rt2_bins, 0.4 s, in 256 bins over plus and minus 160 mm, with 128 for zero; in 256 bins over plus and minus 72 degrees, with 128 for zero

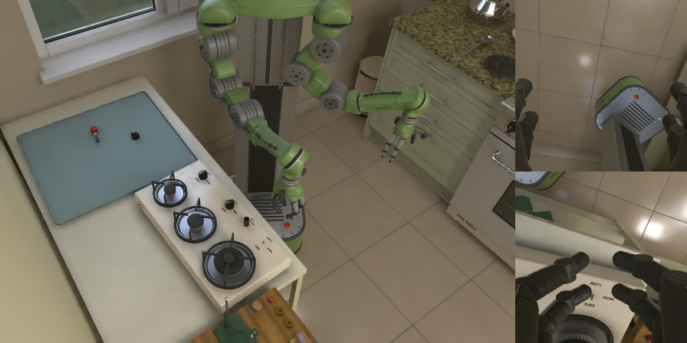R 572 32 972, 1 0 -100, 61 79 0, 21, tips 19 -18 146, 18 19 147, -18 18 146, -18 -18 146. L 229 518 909, -1 0 -100, 66 -75 0, 126, tips 18 74 147, 18 -74 147, -18 -74 147, -18 74 147. Base. Camera 1507 -146 2235, -66 5 -75, 5 100 3

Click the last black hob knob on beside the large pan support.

0 125 120 128 128 128 127 212 128 128 128 128 128 128 128 128 128 128 128 128 128 128 128 128 128 128 0 128 128 128 128 128 128 128 128 128 128 128 128 128 128 128
